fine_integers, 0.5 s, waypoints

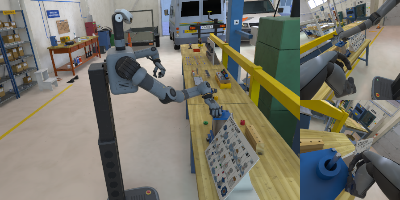R 632 -108 219, 2 -6 -100, 18 -98 6, 4, tips 17 31 106, 25 60 109, 6 44 74, -13 41 66. L 332 381 393, -33 -28 -90, -64 77 0, 10, tips 18 -28 108, 26 -65 109, 6 -44 74, -13 -40 67. Base. Camera 45 -1383 933, 11 92 -38, 99 -15 -7
63223,-10754,21926,30648,2771,157,418,1706,3091,10641,2509,5958,10879,560,4360,7414,-1315,4072,6648,33213,38101,39294,9301,-25510,2114,1016,1771,-2764,10800,2560,-6494,10898,560,-4365,7445,-1313,-4047,6654,0,0,0

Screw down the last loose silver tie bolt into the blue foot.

63446,-10945,22077,27691,13368,500,786,1688,2870,10766,2518,5927,10895,560,4364,7463,-1318,4082,6651,33144,38041,39329,9302,-25513,2119,1015,1795,-2752,10800,2610,-6496,10896,560,-4370,7436,-1321,-4040,6605,-9,-2,-1
